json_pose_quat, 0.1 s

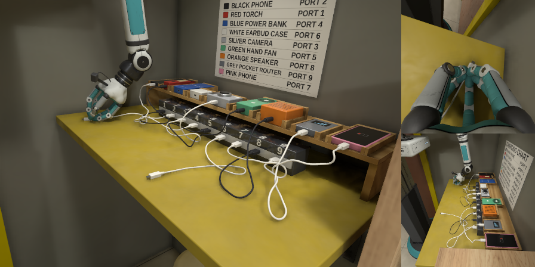R 345 249 15, -60 24 -77, 58 79 -20, 7, tips 0 -13 146, 8 -3 144, 7 10 145, -3 9 144, -9 -6 143. Base. Camera 27 -681 300, 62 71 -34, 77 -64 5
{"arm": {"position": [0.345, 0.249, 0.015], "rotation": [0.341, -0.324, -0.882, -0.010], "gripper": 0.007, "thumb": [0.000, -0.013, 0.146], "index": [0.008, -0.003, 0.144], "middle": [0.007, 0.010, 0.145], "ring": [-0.003, 0.009, 0.144], "little": [-0.009, -0.006, 0.143]}, "base": [0.000, 0.000, 0.000]}

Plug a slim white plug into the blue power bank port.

{"arm": {"position": [0.346, 0.249, 0.020], "rotation": [0.341, -0.324, -0.882, -0.012], "gripper": 0.000, "thumb": [0.000, -0.008, 0.144], "index": [0.005, -0.002, 0.142], "middle": [0.004, 0.006, 0.142], "ring": [-0.003, 0.004, 0.142], "little": [-0.007, -0.002, 0.142]}}
